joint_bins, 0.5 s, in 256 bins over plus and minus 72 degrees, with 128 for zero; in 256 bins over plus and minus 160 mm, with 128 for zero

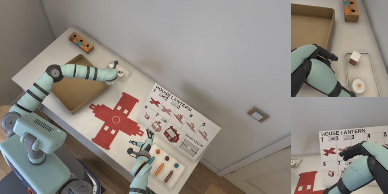R joints 60 120 -32 127 -67 33 -125, 477 -248 305, 15 76 -63, 98 -20 -1, 81, tips 13 -10 103, 18 89 104, 3 90 105. L joints 115 38 -108 66 -126 95 -20, 709 184 111, 70 -3 -71, 38 -83 41, 61, tips 13 11 103, 13 -89 104, 5 -36 63. Torso joints 160. Base. Camera 171 -456 1549, 35 24 -91, 69 -72 7

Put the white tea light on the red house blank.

128 128 128 128 128 128 128 255 128 128 128 128 128 128 128 128 128 121 112 121 125 93 147 111 192 128 128 128 128 128 128 128 128 128 127 128 128 128
